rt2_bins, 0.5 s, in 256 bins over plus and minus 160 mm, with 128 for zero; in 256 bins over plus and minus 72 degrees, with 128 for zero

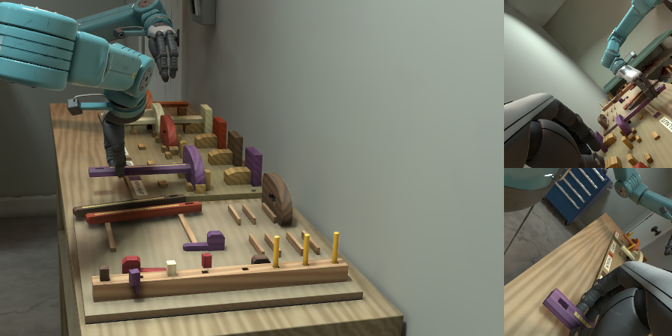R 378 -151 52, 7 6 -100, 2 100 6, 15, tips 15 31 124, 24 61 125, 6 61 125. L 521 160 164, 4 -53 -85, -6 85 -53, 5, tips 15 -37 124, 21 -56 125, 4 -57 125. Base. Camera 220 -1396 424, 30 91 -28, 95 -30 4

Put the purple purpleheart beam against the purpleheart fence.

0 161 128 128 128 128 128 254 128 128 128 128 128 128 128 128 128 128 128 128 128 128 128 241 128 128 128 128 128 128 128 128 128 128 128 128
